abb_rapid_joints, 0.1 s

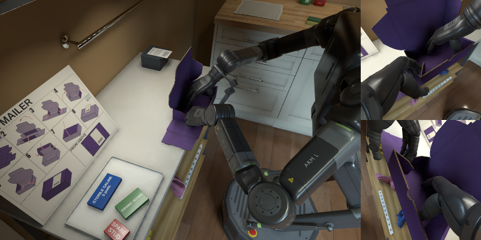R joints 48 27 -63 102 34 -67 23, 481 -32 836, 7 -5 -100, 77 63 2, 93, tips 16 -7 123, 21 102 125, 4 101 126, -13 103 122, -28 101 104. L joints 39 47 -56 115 44 -53 55, 432 93 855, -10 -42 -90, -97 23 0, 48, tips 15 -15 124, 21 -77 125, 4 -78 125, -12 -79 121, -28 -80 110. Torso joints 309. Base. Camera 290 770 1539, 23 -67 -70, -94 -35 2
T_ROB_R: MoveAbsJ [47.8,27.1,-62.7,102.0,33.9,-66.7,23.3], vmax, fine, tool0;
T_ROB_R: g_MoveTo 93.4;
T_ROB_R: Set_thumb [15.8,-6.8,123.5];
T_ROB_R: Set_index [20.5,102.1,125.2];
T_ROB_R: Set_middle [4.3,101.1,125.6];
T_ROB_R: Set_ring [-12.7,102.9,121.8];
T_ROB_R: Set_little [-28.3,101.3,103.8];
T_ROB_L: MoveAbsJ [38.6,47.0,-56.2,115.2,44.4,-53.1,54.7], vmax, fine, tool0;
T_ROB_L: g_MoveTo 47.8;
T_ROB_L: Set_thumb [15.2,-14.9,124.3];
T_ROB_L: Set_index [21.1,-76.9,124.8];
T_ROB_L: Set_middle [3.7,-78.5,125.2];
T_ROB_L: Set_ring [-12.4,-79.1,121.3];
T_ROB_L: Set_little [-28.0,-80.3,109.5];
Set_torso [309.2];
Set_base [0.0,0.0,0.0];

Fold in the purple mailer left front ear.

T_ROB_R: MoveAbsJ [47.4,27.3,-63.0,101.6,33.8,-66.4,23.2], vmax, fine, tool0;
T_ROB_R: g_MoveTo 90.4;
T_ROB_R: Set_thumb [18.3,-4.6,123.1];
T_ROB_R: Set_index [20.4,101.9,125.2];
T_ROB_R: Set_middle [4.3,98.3,125.8];
T_ROB_R: Set_ring [-12.7,102.4,121.9];
T_ROB_R: Set_little [-28.2,101.4,103.7];
T_ROB_L: MoveAbsJ [39.7,50.4,-56.8,114.1,48.3,-50.1,52.2], vmax, fine, tool0;
T_ROB_L: g_MoveTo 47.9;
T_ROB_L: Set_thumb [15.0,-14.5,124.3];
T_ROB_L: Set_index [21.1,-77.9,124.8];
T_ROB_L: Set_middle [3.6,-78.8,125.3];
T_ROB_L: Set_ring [-12.4,-79.7,120.8];
T_ROB_L: Set_little [-27.9,-80.4,109.5];
Set_torso [308.0];
Set_base [0.0,-0.1,0.0];
